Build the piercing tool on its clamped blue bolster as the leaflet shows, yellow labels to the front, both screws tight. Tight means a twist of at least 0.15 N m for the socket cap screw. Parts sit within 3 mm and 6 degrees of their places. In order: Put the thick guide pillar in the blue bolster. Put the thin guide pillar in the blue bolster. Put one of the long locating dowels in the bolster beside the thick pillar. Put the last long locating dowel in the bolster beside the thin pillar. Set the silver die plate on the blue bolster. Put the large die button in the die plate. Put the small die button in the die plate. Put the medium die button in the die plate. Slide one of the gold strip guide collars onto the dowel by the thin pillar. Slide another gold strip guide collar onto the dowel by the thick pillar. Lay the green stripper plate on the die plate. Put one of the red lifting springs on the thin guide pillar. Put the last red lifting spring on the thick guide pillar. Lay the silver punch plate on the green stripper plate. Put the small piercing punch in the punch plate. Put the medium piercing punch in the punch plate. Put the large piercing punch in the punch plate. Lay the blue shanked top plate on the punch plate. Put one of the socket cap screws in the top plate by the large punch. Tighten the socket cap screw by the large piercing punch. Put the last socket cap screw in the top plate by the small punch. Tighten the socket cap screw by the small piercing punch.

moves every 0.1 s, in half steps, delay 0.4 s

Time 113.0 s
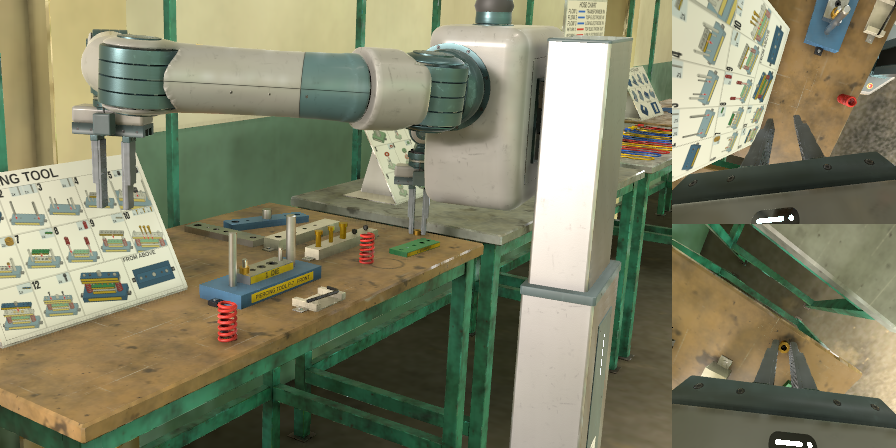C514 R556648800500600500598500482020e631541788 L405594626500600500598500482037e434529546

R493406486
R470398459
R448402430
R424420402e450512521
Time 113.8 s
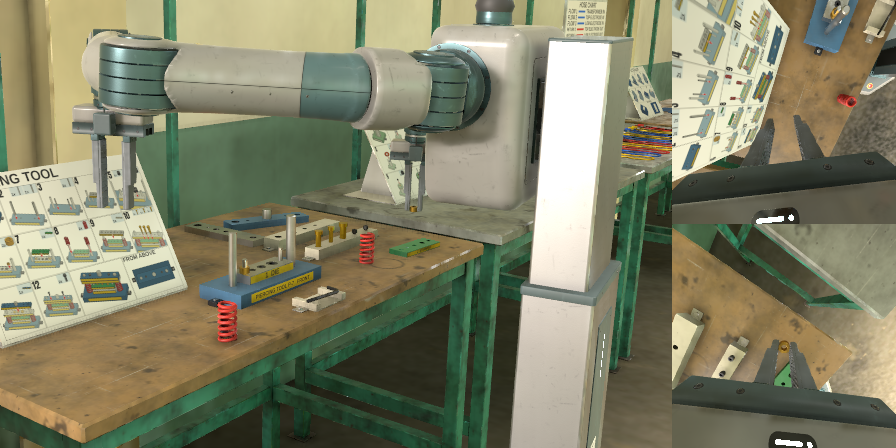C514 R551630794500600500598500482020e633537787 L405594626500600500598500482037e434529546

R401460369
R401462369
R401462369
R400462367
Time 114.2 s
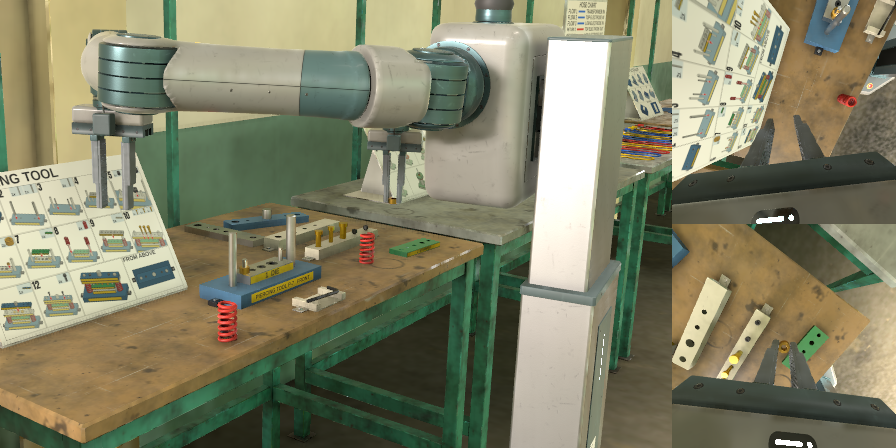C514 R535621774500600500598500482020e620541792 L405594626500600500598500482037e434529546

R400462367
R400462367e312512476
R400462367e313502464
R401462369
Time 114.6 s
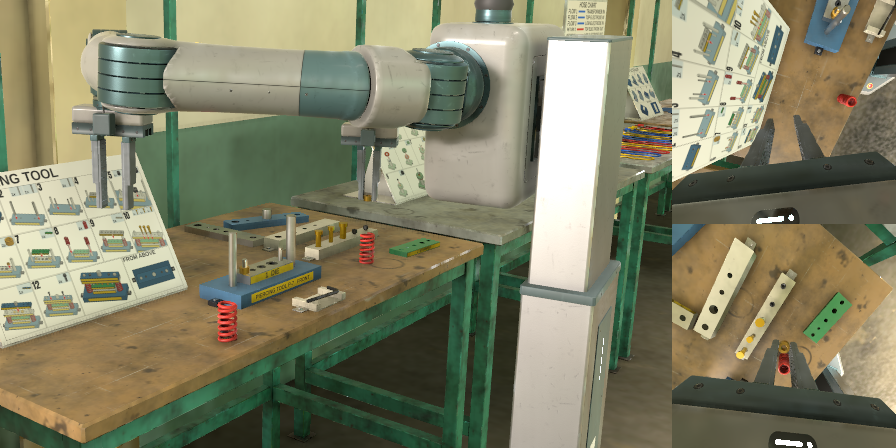C514 R519616754500600500598500482020e596546796 L405594626500600500598500482037e434529546

R401462369
R401464369
R400468367
R401480369
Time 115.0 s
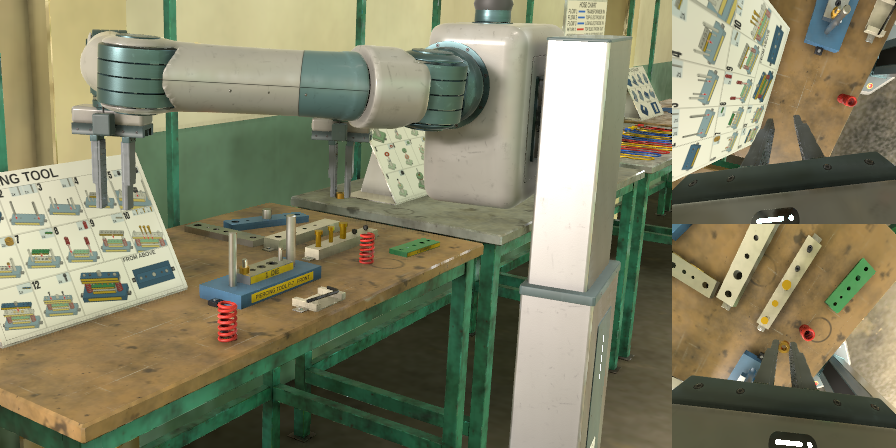C514 R502610733500600500598500482020e566549793 L404594626500600500598500482037e434529546

R406494375
R427526403
R450556434
R475576465
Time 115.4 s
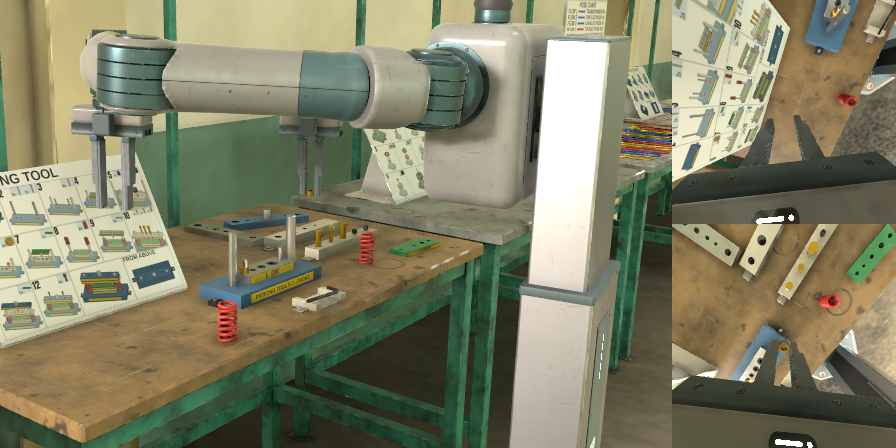C514 R486605712501600500598500482020e538548782 L404594626500600500598500482037e434529546

R491580487
R500562496
R502542499
hold
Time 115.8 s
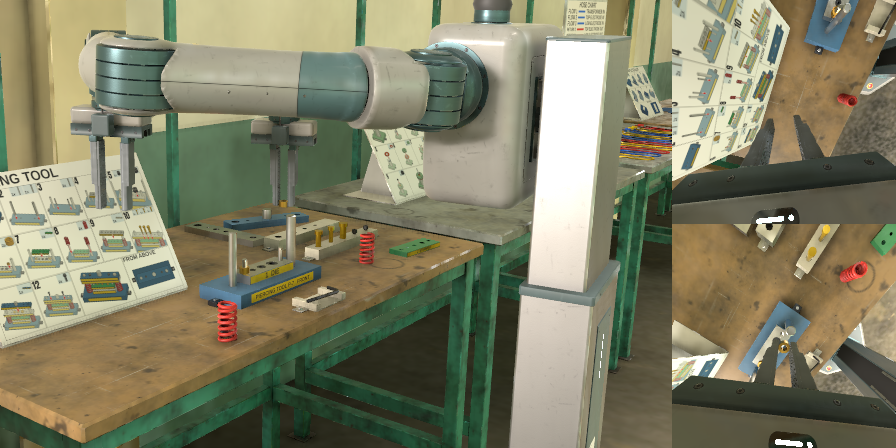C514 R474609697501600501598499482020e519550769 L404595626500600500598500482037e434529546

hold
hold
hold
hold
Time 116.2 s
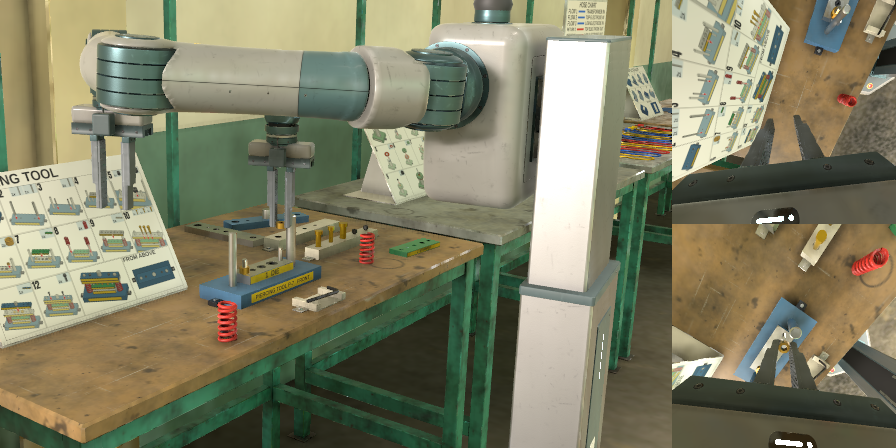C514 R473619696500600500598500482020e519557767 L404594626500600500598500482037e434529546

hold
R504498503
R505500504
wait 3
R503498501
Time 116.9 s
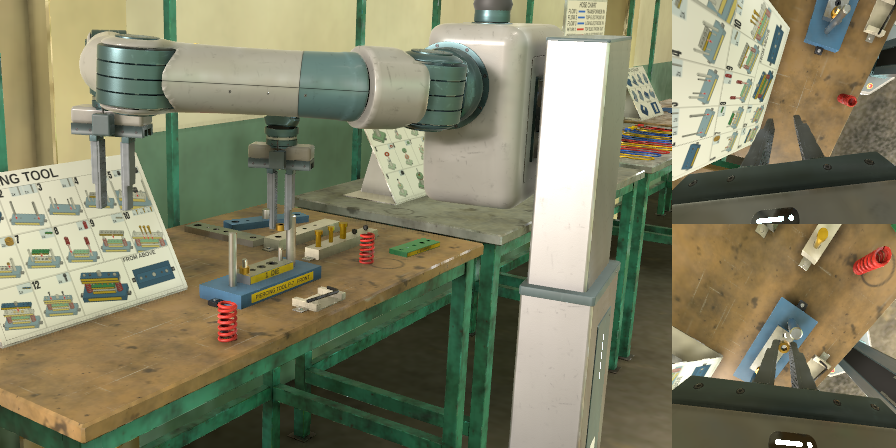C514 R473620696500600500598500482020e519558767 L404594626500600500598500482037e434529546

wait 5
R502508499
R502520499
R502536499
R502544499
R502540499
